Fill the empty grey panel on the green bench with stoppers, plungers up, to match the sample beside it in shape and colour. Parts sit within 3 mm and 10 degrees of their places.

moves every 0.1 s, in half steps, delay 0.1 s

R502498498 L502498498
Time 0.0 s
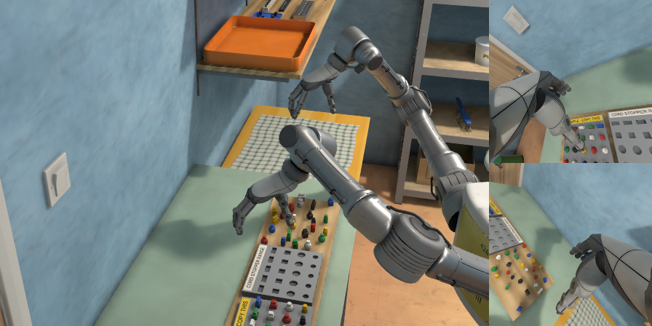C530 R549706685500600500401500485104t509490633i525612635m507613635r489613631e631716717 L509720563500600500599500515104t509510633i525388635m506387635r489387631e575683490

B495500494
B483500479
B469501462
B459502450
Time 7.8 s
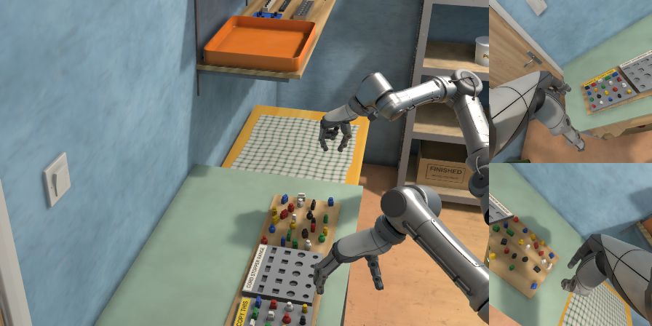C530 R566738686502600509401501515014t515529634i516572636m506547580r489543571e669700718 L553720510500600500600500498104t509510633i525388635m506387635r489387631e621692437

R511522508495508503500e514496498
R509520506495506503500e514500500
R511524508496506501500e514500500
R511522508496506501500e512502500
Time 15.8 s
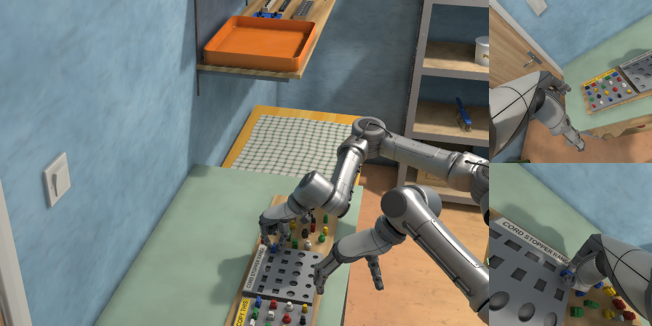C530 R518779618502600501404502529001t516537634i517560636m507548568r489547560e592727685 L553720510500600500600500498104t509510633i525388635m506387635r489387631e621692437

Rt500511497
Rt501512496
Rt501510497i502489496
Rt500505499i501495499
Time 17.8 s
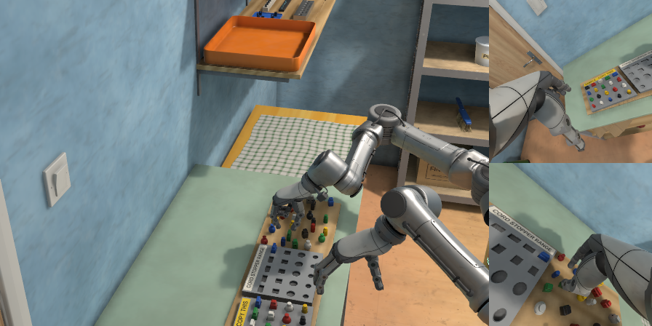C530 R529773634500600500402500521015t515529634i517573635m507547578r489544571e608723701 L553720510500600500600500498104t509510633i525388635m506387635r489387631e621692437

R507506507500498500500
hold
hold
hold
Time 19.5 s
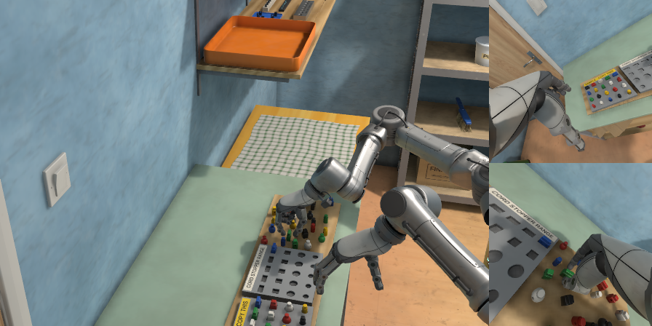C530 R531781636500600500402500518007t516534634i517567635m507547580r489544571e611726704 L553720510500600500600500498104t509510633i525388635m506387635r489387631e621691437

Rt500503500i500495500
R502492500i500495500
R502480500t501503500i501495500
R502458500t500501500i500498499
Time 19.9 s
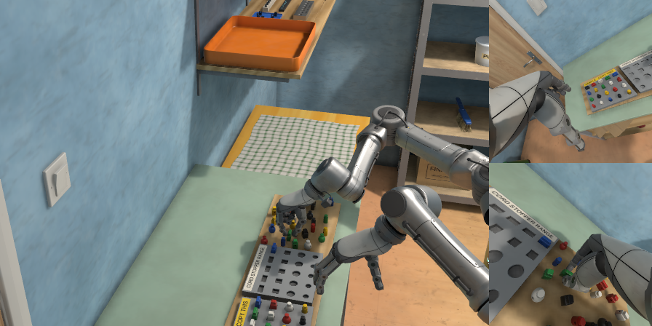C530 R531780637500600500402500518002t516536634i517562636m507547580r489544571e611725704 L553720510500600500600500498104t509510633i525388635m506387635r489387631e621691437

R501442496t500505499i501495498m500500499r500500499
R496444485t501509497i502491496m500500496r500500497
R487460469500502500500t501511496i502490496
R470480438500504500500t501511497i501490497m500500497r500500497
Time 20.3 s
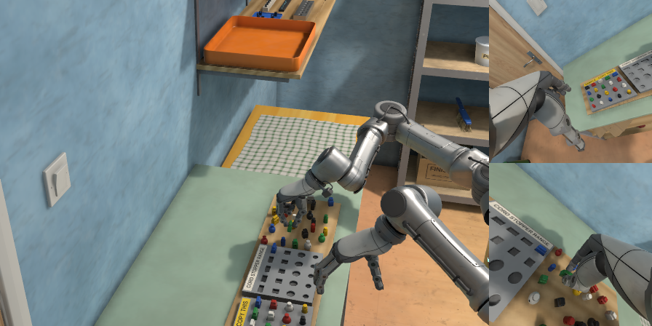C530 R530770635500600500402500518001t516537634i518560635m507548577r489544569e609721702 L553720510500600500600500498104t509510633i525388635m506387635r489387631e621691437

R456494412500506500500t501511497m500500497r500500497e419506424
R448504394502506500500t501511497m500500497r500500497e413510411
R452506399502506500500t501510497m500500497r500501497e422512408
R466506423500504502500t501510497m500500497r500501497e445512428
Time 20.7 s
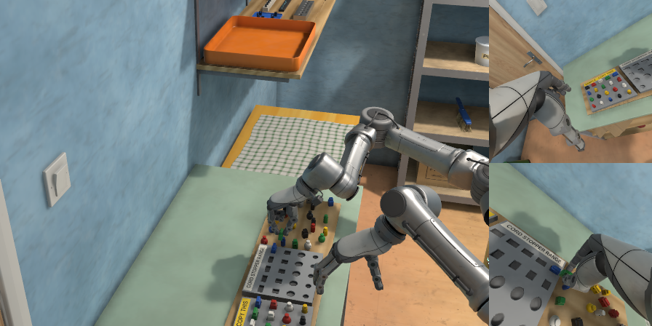C530 R521770616501600500402501522001t516537634i517561635m507548574r489544565e592722685 L552720510500600500600500498104t509510633i525388635m506387635r489387631e621692437

R479510452500504502500
R491522480t501511497m500500497r500501497
R499534496
R502526502t501511497m500500497r500501498
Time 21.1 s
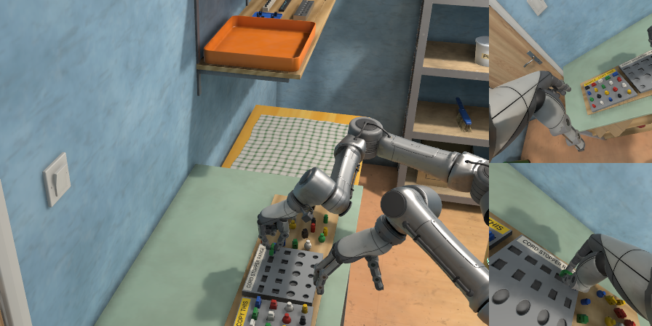C530 R517773607501600501403501524001t516537634i517561635m507548570r489545562e588726679 L553720510500600500600500498104t509510633i525388635m506387635r489387631e621692437

R502510500
hold
hold
R502498502498500498500
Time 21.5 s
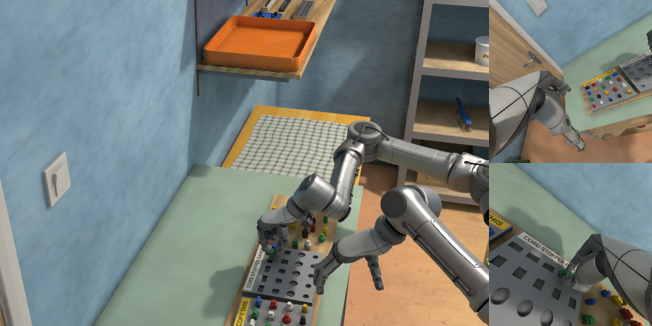C530 R516776607500600500403500524001t516537634i517561635m507548568r489546561e588727679 L553720510500600500600500498104t509510633i525388635m506387635r489387631e621692437

R495502503494502487500
R491506503490504474500
R494508501491502480500
R500508502
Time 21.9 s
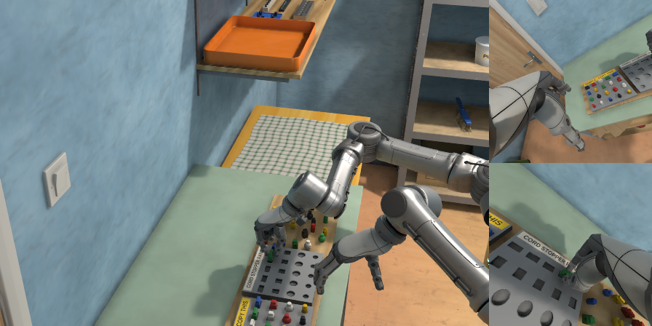C530 R516777607512599496404513526001t516537634i517561635m507548568r489546561e587726677 L553720510500600500600500498104t509510633i525388635m506387635r489387631e621692437

R504510503
R504512503500500500500
R502510500
hold
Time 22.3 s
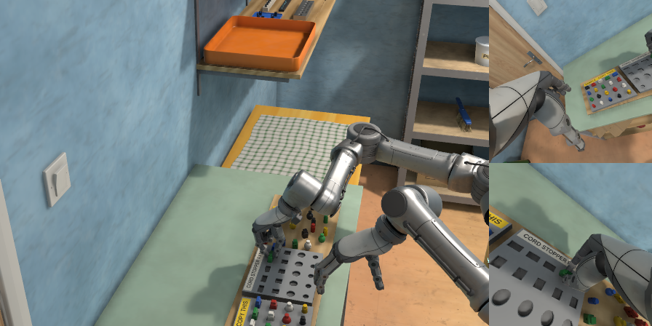C530 R516778608513599495404514525001t516537634i517560635m507548568r489546561e587727677 L553720510500600500600500498104t509510633i525388635m506387635r489387631e621692437

hold
R502498498
hold
hold
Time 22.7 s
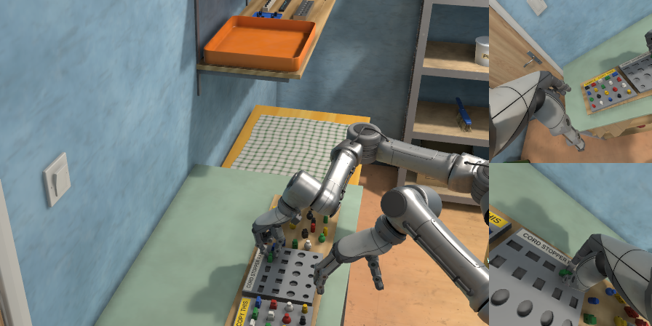C530 R516778608513599494404514525001t516537634i517560635m507548568r489546561e587727677 L553720510500600500600500498104t509510633i525388635m506387635r489387631e621692437

hold
hold
hold
R502496498
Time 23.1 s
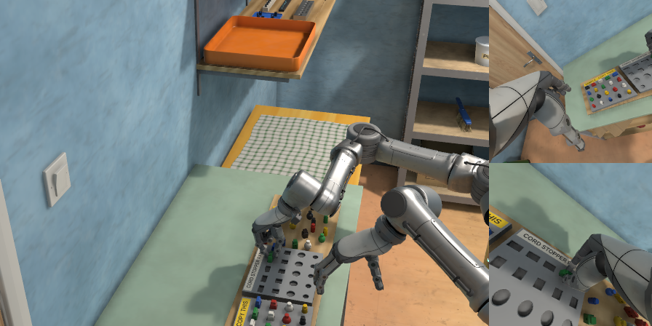C530 R516778608513599495404514525001t516537634i517560635m507548568r489546561e587727677 L553720510500600500600500498104t509510633i525388635m506387635r489387631e621692437

R502490498
R502490498
hold
hold
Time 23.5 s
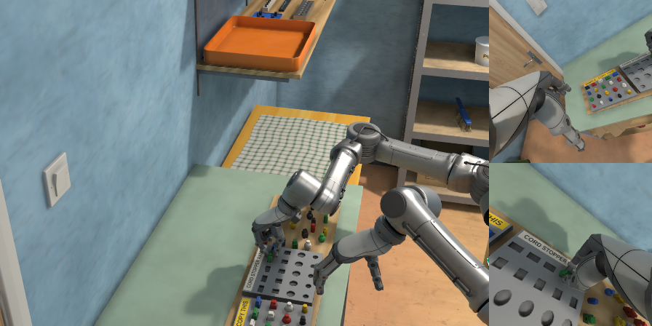C530 R516777607513599495404514525001t516537634i517561635m507548568r489546561e587727677 L553720510500600500600500498104t509510633i525388635m506387635r489387631e621692437

hold
R502498502
hold
R502498502
R501498504
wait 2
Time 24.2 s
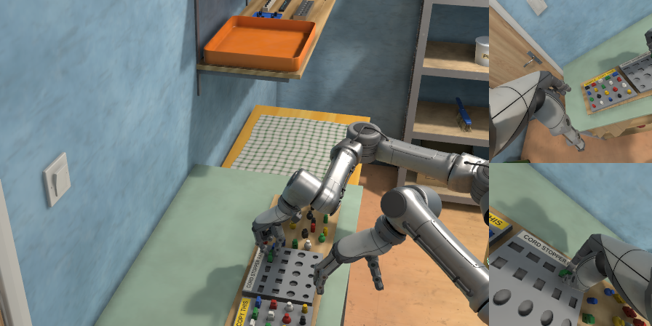C530 R516777608513599495404514525001t516537634i517561635m507548568r489546561e587727677 L553720510500600500600500498104t509510633i525388635m506387635r489387631e621692437

hold
R502498498505498497500
R501500496510494491500
R501504494512494490500
R501508496
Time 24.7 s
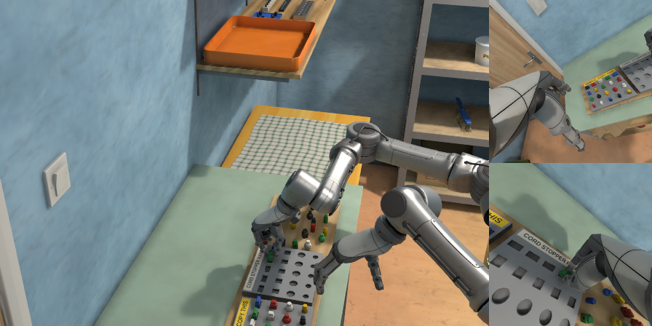C530 R516777608516599498404516524001t516537634i517561635m507548568r489546561e586726675 L553720510500600500600500498104t509510633i525388635m506387635r489387631e621692437

R502508500502498498500
R504512503
R502512502
R502500500500500500500
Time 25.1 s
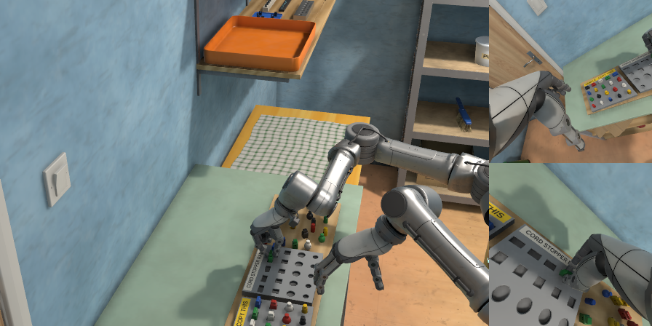C530 R515778607518598502404517523001t516537634i517561635m507548568r489546561e585726673 L553720510500600500600500498104t509510633i525388635m506387635r489387631e621692437

hold
hold
hold
hold
